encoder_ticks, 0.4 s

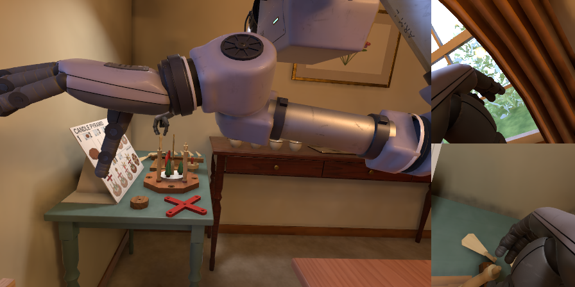R joints 10 48 60 43 -43 9, 456 -710 177, 0 0 -100, 88 -48 0, 32, tips 15 24 124, 23 71 125, 5 70 125, -11 40 66, -27 38 60. L joints -36 22 134 -29 -33 59, 389 333 342, 61 -1 -79, -77 -26 -59, 96, tips 15 12 123, 26 -105 124, 5 -106 125, -16 -106 122, -40 -102 103. Torso joints 679. Base. Camera 225 601 406, -6 -98 -20, -100 4 7
2164,2598,2726,2542,1560,2145,32,15,24,124,23,71,125,5,70,125,-11,40,66,-27,38,60,1640,2302,3572,1717,1678,2724,96,15,12,123,26,-105,124,5,-106,125,-16,-106,122,-40,-102,103,679,0,0,2048

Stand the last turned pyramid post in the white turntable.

2190,2573,2678,2535,1581,2111,32,15,23,124,22,71,125,5,70,125,-11,40,66,-27,38,60,1640,2304,3572,1718,1678,2726,96,15,12,123,26,-105,124,5,-106,125,-16,-106,122,-40,-102,103,679,0,0,2048
